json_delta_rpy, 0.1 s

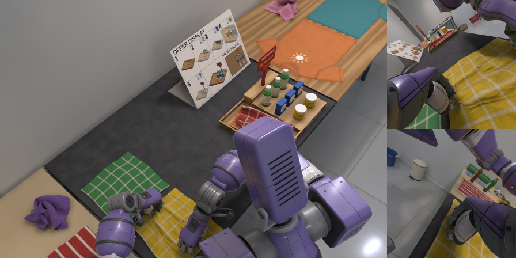R 266 205 14, -1 3 -100, -35 94 3, 11, tips 16 35 122, 21 59 123, 4 64 124, -13 63 121. L 458 268 14, 0 -2 -100, -35 94 -2, 9, tips 16 -37 122, 21 -58 124, 4 -63 124, -13 -59 122. Base. Camera -193 411 1256, 57 -28 -77, -47 -88 -3

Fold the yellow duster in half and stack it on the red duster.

{"right": {"grip": 0.06, "thumb": {"thumb_x": -0.7, "thumb_y": -9.3, "thumb_z": 2.8}, "index": {"index_x": 0.0, "index_y": 6.5, "index_z": 1.3}, "middle": {"middle_x": 0.0, "middle_y": 3.2, "middle_z": 0.8}, "ring": {"ring_x": 0.0, "ring_y": 3.3, "ring_z": 0.0}}, "left": {"grip": 0.14, "thumb": {"thumb_x": -0.1, "thumb_y": 1.1, "thumb_z": 0.4}}}
